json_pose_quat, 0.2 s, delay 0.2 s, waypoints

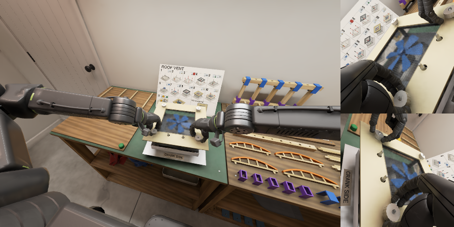R 434 -17 145, 1 -1 -100, 58 82 0, 32, tips 13 17 104, 20 61 105, 5 63 105, -8 34 56, -18 33 50. L 416 172 147, 0 0 -100, -94 34 0, 21, tips 12 -21 104, 20 -54 105, 6 -55 105, -8 -34 55, -18 -32 50. Base. Camera 129 21 542, 71 19 -68, 26 -97 0
{"right": {"position": [0.434, -0.017, 0.145], "rotation": [0.004, 0.303, 0.953, -0.004], "gripper": 0.032, "thumb": [0.013, 0.017, 0.104], "index": [0.020, 0.061, 0.105], "middle": [0.005, 0.063, 0.105], "ring": [-0.008, 0.034, 0.056], "little": [-0.018, 0.033, 0.050]}, "left": {"position": [0.416, 0.172, 0.147], "rotation": [0.000, 0.572, -0.820, -0.001], "gripper": 0.021, "thumb": [0.012, -0.021, 0.104], "index": [0.020, -0.054, 0.105], "middle": [0.006, -0.055, 0.105], "ring": [-0.008, -0.034, 0.055], "little": [-0.018, -0.032, 0.050]}, "base": [0.000, 0.000, 0.000]}

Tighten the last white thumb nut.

{"right": {"position": [0.434, -0.018, 0.131], "rotation": [0.001, 0.303, 0.953, -0.013], "gripper": 0.039, "thumb": [0.012, 0.017, 0.104], "index": [0.022, 0.072, 0.106], "middle": [0.005, 0.065, 0.106], "little": [-0.018, 0.033, 0.049]}, "left": {"position": [0.417, 0.172, 0.146], "rotation": [0.001, 0.537, -0.843, -0.001], "gripper": 0.002, "thumb": [0.015, -0.045, 0.096], "index": [0.018, -0.044, 0.101], "middle": [0.005, -0.044, 0.101], "ring": [-0.008, -0.034, 0.053], "little": [-0.017, -0.033, 0.048]}}
